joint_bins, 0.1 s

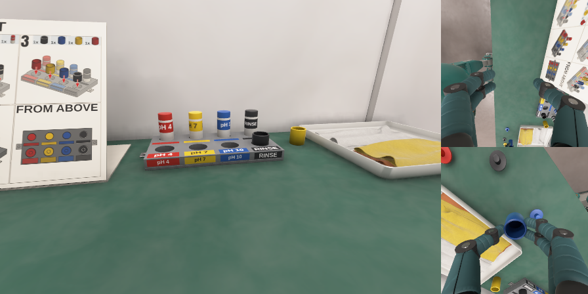R joints 82 116 -71 115 -75 75 65, 368 -474 928, 0 -1 -100, -71 71 0, 30, tips 0 -24 145, 12 24 147, -12 23 146. L joints 129 87 -66 114 -55 110 63, 369 249 1152, 0 1 -100, 100 -1 0, 64, tips 0 41 145, 12 -40 147, -12 -40 147. Torso joints 426. Base. Head -12 20. Camera 193 -19 1000, 92 -20 -34, -21 -98 0

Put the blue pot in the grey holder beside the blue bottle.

129 120 132 128 126 132 136 31 128 128 128 128 128 128 128 128 128 128 128 128 128 128 128 128 131 128 128 128 128 128 128 128 128 128 128 128 128 128 128 128
